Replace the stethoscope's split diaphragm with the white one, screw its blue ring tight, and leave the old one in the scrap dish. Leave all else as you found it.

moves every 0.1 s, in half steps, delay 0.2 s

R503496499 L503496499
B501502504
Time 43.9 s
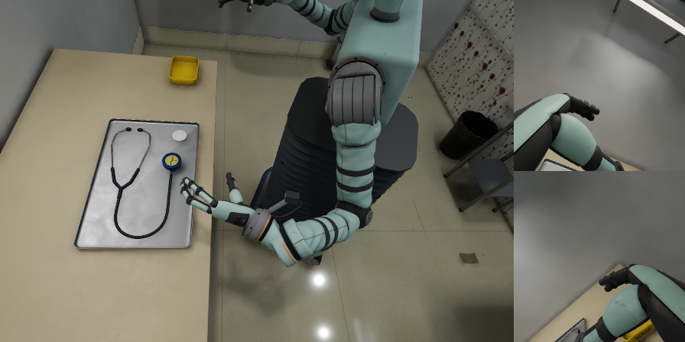C557 R499625481458508409410513543081t513490603i518589604m503590605e598656533 L493628325449511586582536544080t513510603i518411604m503411605e587669332

B503507515
B506514529
B509521543
B511527555
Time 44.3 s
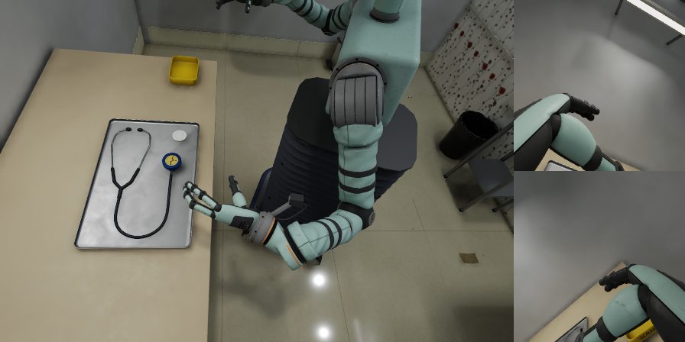C557 R497625479460508409410513541081t513490603i518589604m503590605e595656532 L495628322448511585581536546080t513510603i518411604m503411605e588669330

B512531563
B513534569
B513535572
B513534571
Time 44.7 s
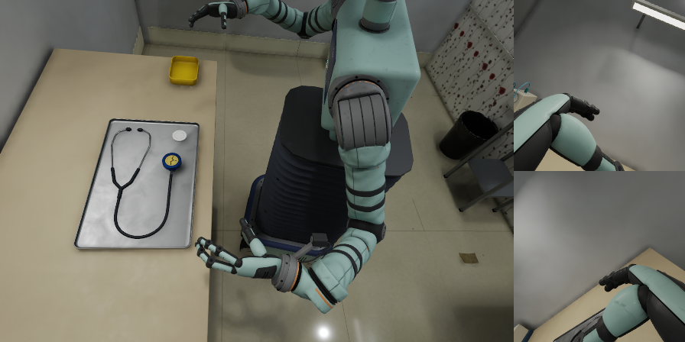C557 R478625448477508403404513523081t513490603i518589604m503590605e569656522 L504628294433511574572535560080t513510603i518411604m503411605e594669321

B513532566
B511529559
B509524549
B507518537
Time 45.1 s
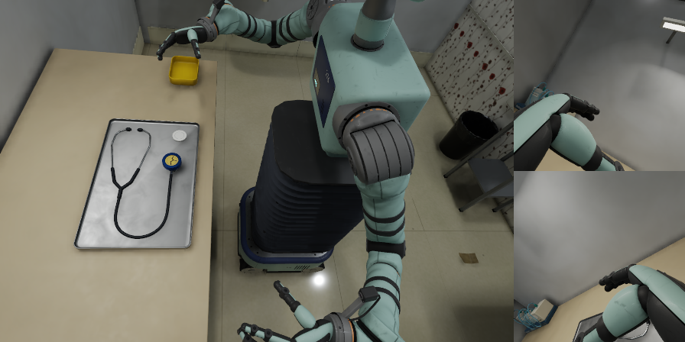C557 R465625410498508400401513503081t513490603i518589604m503590605e537656501 L522628264419511558558535574080t513510603i518411604m503411605e605669310

B505511523
hold
hold
hold
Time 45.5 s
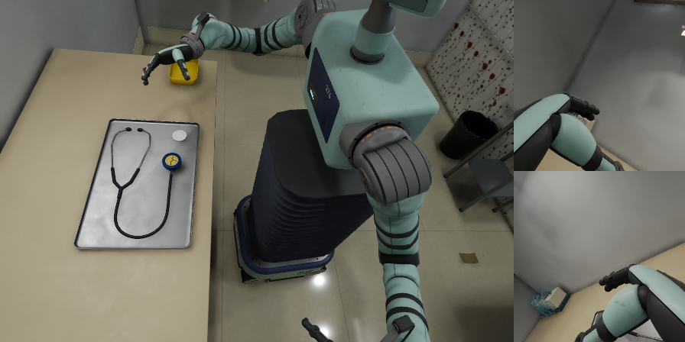C557 R461624391508508401401513493081t513490603i518589604m503590605e523656487 L533628252414511550550535579080t513510603i518411604m503411605e612669305

hold
hold
hold
hold
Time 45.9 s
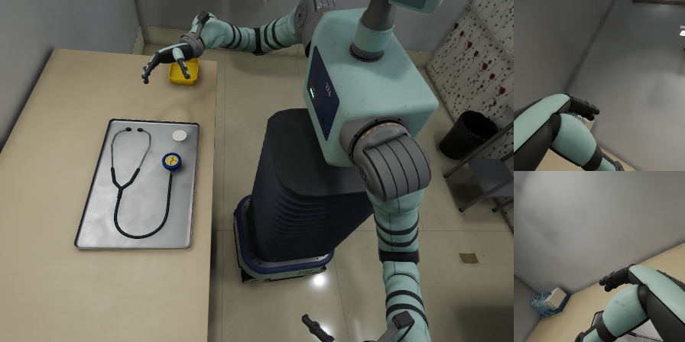C557 R461625393508508401401513493081t513490603i518589604m503590605e522656486 L533628253414511550550536579080t513510603i518411604m503411605e611669305

hold
hold
Lm500501500
Li498500500m500516499
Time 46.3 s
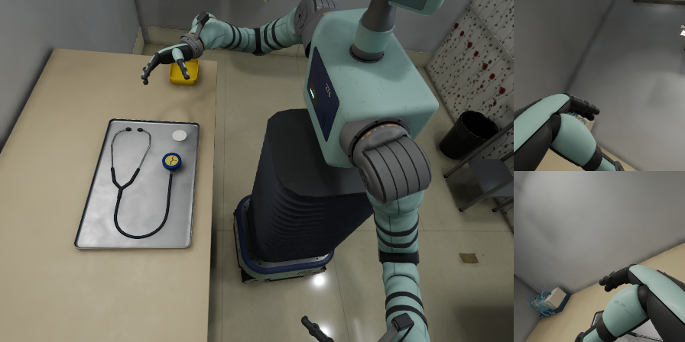C557 R461625392508508401401513493081t513490603i518589604m503590605e522656486 L533628253414511550550536579080t513510603i518411604m503411605e611669305

Li496500500m500537488
Li496500500m501547468
Li497500500m502536463
Lm501516473
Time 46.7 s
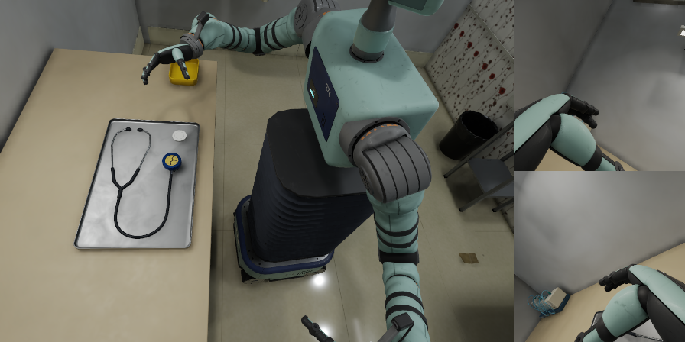C557 R461625392508508401401513493081t513490603i518589604m503590605e522656486 L533628253414511550550536579078t513510603i516411604m503428603e611669305

Lm501504488
Lm500501494
Lm500500496
Re495482516 Lm500500497
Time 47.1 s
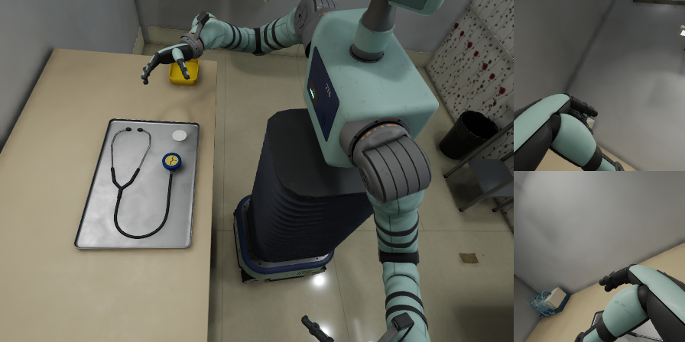C557 R461625392508508401401513493081t513490603i518589604m503590605e522656486 L533628253414511550550536579061t513510603i513411604m505463566e611669305

Re487454539
Re483434548
Re482430546
Re483430537
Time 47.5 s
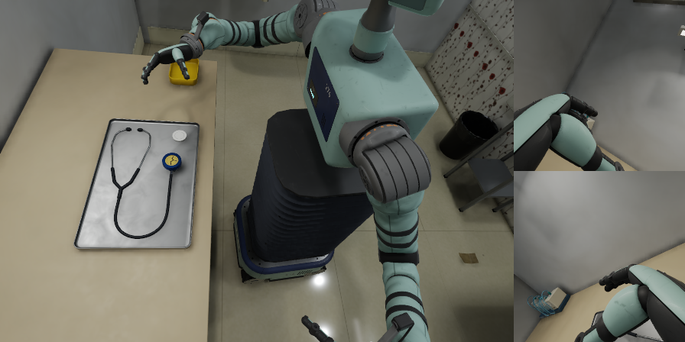C557 R461625392508508401401513494081t513490603i518589604m503590605e521651490 L533628253414511550550536579061t513511603i513411604m505463563e611669305

R504492493495498497500t500505501i500495501m500495500e484450521 L496502502t500495501i500504501
R507480478482492488500t500510501i500490501m500489500e482486498 L485510505503504499500t500490501i500510501
R511468462466486478500t500506502i500496501m500496500 L473518509505506496500t500488501i500512501
R516454446453480469500t500519502i500489502m500493500 L457526515507508493500t500487500i500513500
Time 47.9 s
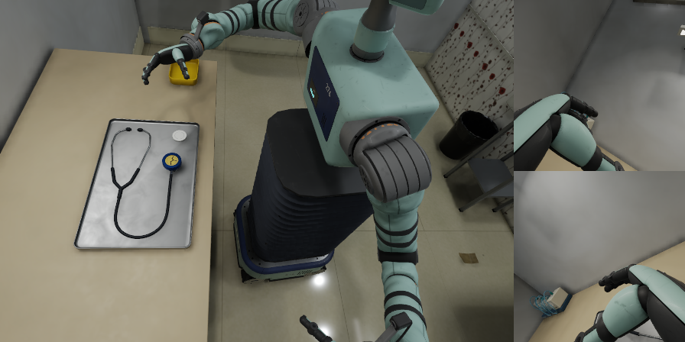C557 R461624392508506401401514493081t513491604i518588605m503589605e517638498 L532628253414511550550536579059t513510604i513412604m505463563e611669305

R519442438442474460500t500503500i500497500m500497500 L446532520509510494500t500488500i500513500
R518434440439470451500t500500499i500498499m500496500 L442536527509512494500t500488500i500513500
R516434446440468446500t500495498i500502499 L440536530508514491500t500487500i500512500
R511436454439468444500t500509500i500495500m500494500 L439534535507514490500t500489500i500511500e468510494
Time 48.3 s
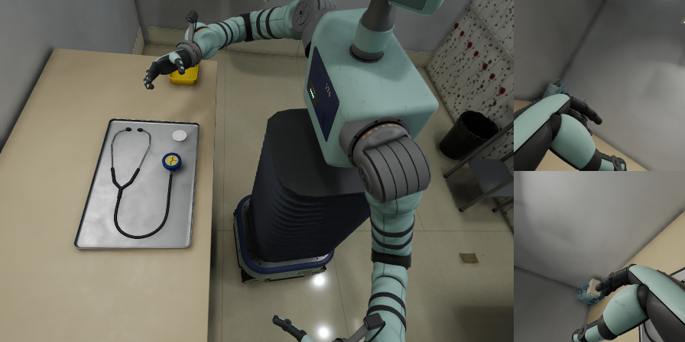C557 R465612379521464409412533466061t513504606i518576606m503579605e511645489 L521636257418511557557529577033t513493605i513431605m505463563e607671304

R505440463441468440500t500499500i500499500m500499500 L442532538505514492500t500491500i500505500
R497446472445470438500t500498500i500501500 L442530541505514492500t500498500i500504500
R491454477447470435500t500495499 L443530544504514491500t500497500
R485460483450468434500e494524436 L444526549502514489500t500494498i500508498m500500499
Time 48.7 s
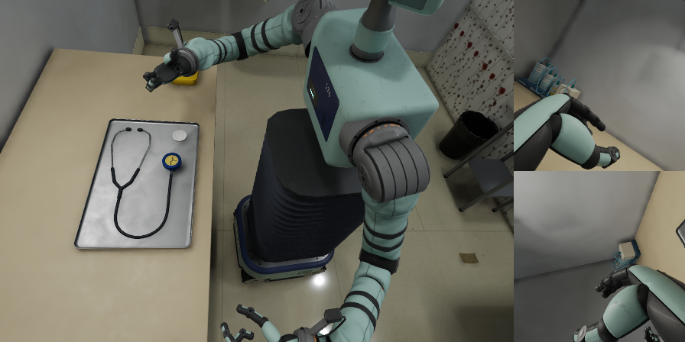C557 R466599371516425436438543434057t513506605i518575606m504576605e505653473 L509643264425512565566522572016t513481605i513442605m505463563e601673303

R476470489450470434500e479496467 L446524551502514489500t500499500i500501500m501500500
R471480493451472432500e476486478 L446522553501516491500t500494499i500505499m500500499
R466492494453472429500e486498470 L448522557501516491500t501487497i502512497m500500498
R460502495454474427500 L452520559501514491500t500501500i500498500m499500500
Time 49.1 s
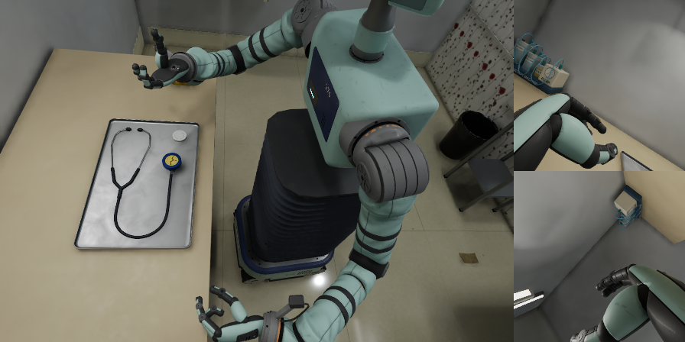C557 R461590368483406471477533408064t513501604i518578606m503577605e503657460 L497650274433515573575514565009t513477604i513446604m505463562e594675302

R460512495454476427500 L454518560498514492500i499494501m500500501e462508504
R458522494457478427500 L455516562497516491500t499508502e459508504
R458534494457480427500 L457516565497516491500i499496501
R460542495456482424500 L459516566495516492500
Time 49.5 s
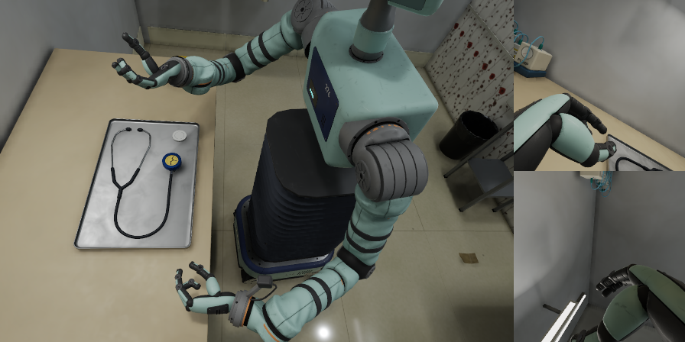C557 R450592367432426496509497400064t513501604i518578606m503577605e502659452 L484656289445520581583509554008t513475604i513446605m505463562e587676302

R466552494456484424500 L461514568495516492500
R471562493458488422500e524518456 L464514570493516493500
R477570495459492421500e511508469 L468514572493516493500
R484578495460496419500e502500482 L469512573493516493500
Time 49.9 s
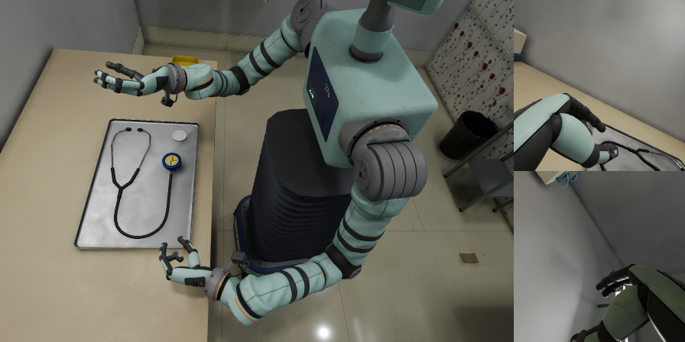C557 R440605365403475501509459409064t513501604i518578606m503577605e506663442 L475660303457525587590505543012t513478605i513444605m505463562e579677303

R493584496461502420500e497498486 L471512574490516493500e469498492
R504586498464506419500e497498486 L474512576490516493500e471494486
R516590498465510418500e500500486 L479514577488516492500e467498500
R526592500468516417500e502500482 L481512576487516494500e462500511
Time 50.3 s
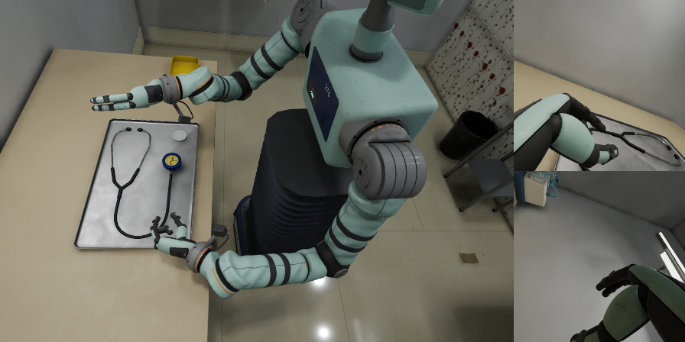C557 R437625364406535499478438425064t513501604i518578606m503577605e508665437 L468664320469533589595502532012t513478605i513444605m505463562e572678303

R538592508474522416500e507502478 L483512577486516496500e462498514
R549590513481526416500e512504474 L485512578485518497500e464494500
R557582518487530420500e516506472 L490514577483518496500e466492490
R564572523493532426500e522510466 L494514572483516496500
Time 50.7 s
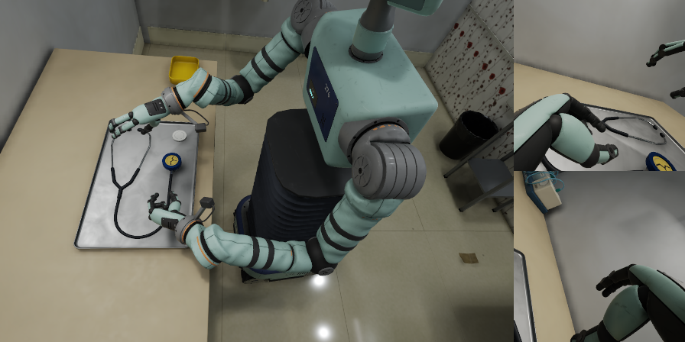C557 R443645364438579495438447442064t513501604i518578606m503577605e509665434 L464668334480541589598501521012t513478605i513444605m505463562e564677305

R561556523499530440500e526510464 L496510562487512498500
R549538520503524454500e522508466 L497508548489510498500
R533522515504516472500e516504475 L501504532491506499500
R515508510503508488500e507502485 L500500514
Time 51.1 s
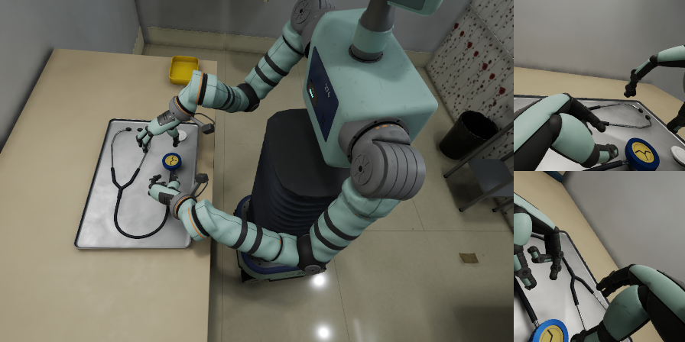C557 R459663368491600498407491465064t513501604i518578606m503577605e514667428 L462672351493552585600500509012t513478605i513444605m505463562e558676305

Re501498496
hold
L503496499
R502496501500500500500
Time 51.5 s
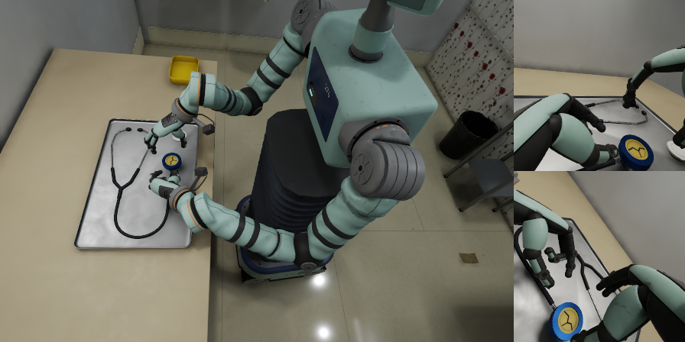C557 R462665370500600500405500469064t513501604i518578606m503577605e516668424 L462673354494555583600500507012t513478605i513444605m505463562e556676307

R502496501
L503494502
hold
hold
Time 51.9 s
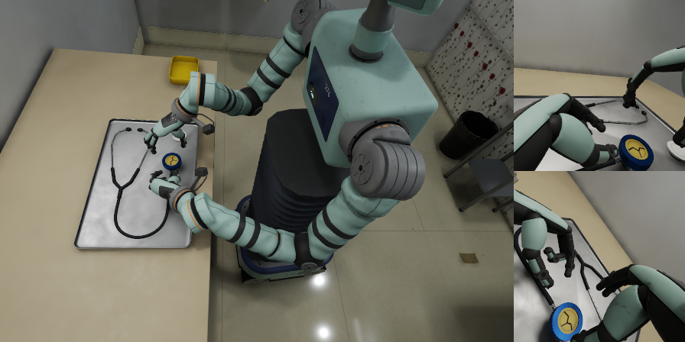C557 R462665370500600500405500469064t513501604i518578606m503577605e516668424 L462672354494555583600500507012t513478605i513444605m505463562e556676307

R503514502500508500500e495502516 L502512516500502500500e499498490
R503530502500516500500e493502526 L501530527e500498488
R503522502500512500500e494502520 L500536529e503502502
L500534526e504504512
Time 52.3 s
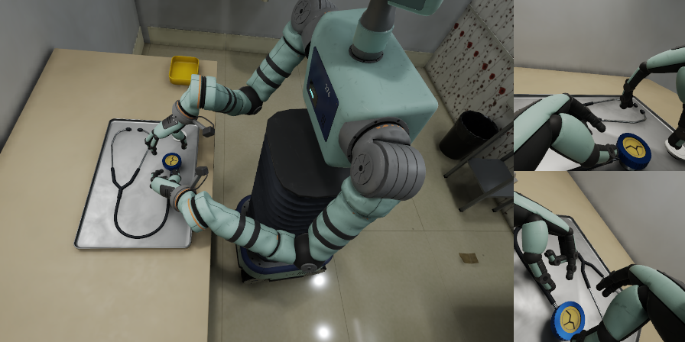C557 R462667370500600500404500472064t513501604i518578606m503577605e516668425 L463673355495555583600500507012t513478605i513444605m505463562e556676306

L501530520e502500501
R502496501 L503526514e499496487
L502520508
L501516506
